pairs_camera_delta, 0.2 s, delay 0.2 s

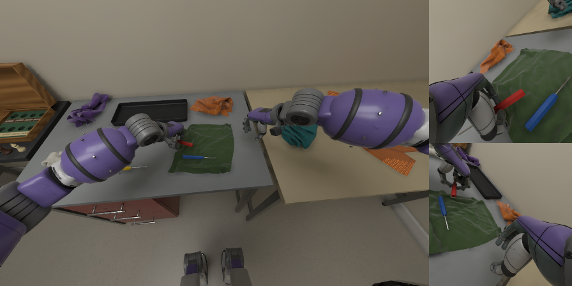R 146 -37 551, 0 57 82, -57 -68 47, 34, tips 15 22 124, 24 72 126, 6 71 125, -10 40 66. L -146 0 604, 0 58 82, -31 78 -55, 5, tips 18 -32 106, 18 -60 108, 7 -45 65, -10 -42 58. Base. Head -5 55. Camera 1341, 0 -57 -82

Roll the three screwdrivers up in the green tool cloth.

R: position x=+0 y=+0 z=+0 grip=+1 thumb thumb_x=+0 thumb_y=-1 thumb_z=+0 index index_x=+0 index_y=+1 index_z=-1 middle middle_x=+0 middle_y=+0 middle_z=+0 ring ring_x=+0 ring_y=+0 ring_z=+0 | L: position x=+65 y=+14 z=-10 rotation rx=+0.0 ry=-3.7 rz=-5.4 grip=-5 thumb thumb_x=+1 thumb_y=-3 thumb_z=-1 index index_x=+1 index_y=+3 index_z=-1 middle middle_x=+0 middle_y=+1 middle_z=+0 ring ring_x=+0 ring_y=+0 ring_z=+0 | base forward=+0 left=+0 turn_left=+0.0
